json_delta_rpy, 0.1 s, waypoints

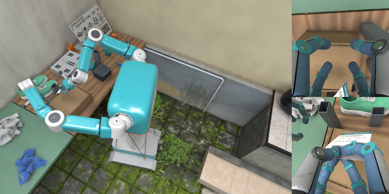R 510 34 266, 74 12 -66, -52 -53 -67, 0, tips 0 -5 123, 10 0 118, 0 6 122, -11 0 121. L 605 162 225, 2 -1 -100, 90 44 1, 44, tips 0 29 123, 28 0 123, 0 -28 123, -28 0 123. Base. Camera -144 672 1314, 7 -55 -83, -98 -19 5

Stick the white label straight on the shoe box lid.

{"right": {"position": {"x": -1.5, "y": -1.5, "z": 2.5}, "rotation": {"roll": -0.2, "pitch": -0.4, "yaw": 0.3}, "thumb": {"thumb_x": 1.0, "thumb_y": 7.0, "thumb_z": -4.0}, "index": {"index_x": -2.5, "index_y": 0.0, "index_z": -0.6}, "middle": {"middle_x": 2.0, "middle_y": -8.2, "middle_z": -5.1}, "ring": {"ring_x": 1.1, "ring_y": 0.0, "ring_z": -0.6}}, "left": {"position": {"x": -2.9, "y": -4.1, "z": 2.9}, "rotation": {"roll": 0.2, "pitch": -0.2, "yaw": -0.1}, "thumb": {"thumb_x": 0.0, "thumb_y": 0.2, "thumb_z": 0.1}, "index": {"index_x": 0.4, "index_y": 0.0, "index_z": -0.1}, "middle": {"middle_x": 0.0, "middle_y": -0.6, "middle_z": 0.4}, "ring": {"ring_x": -0.3, "ring_y": 0.0, "ring_z": 0.1}}, "base": {"forward": -1.7, "left": 2.2, "turn_left": -2.0}}
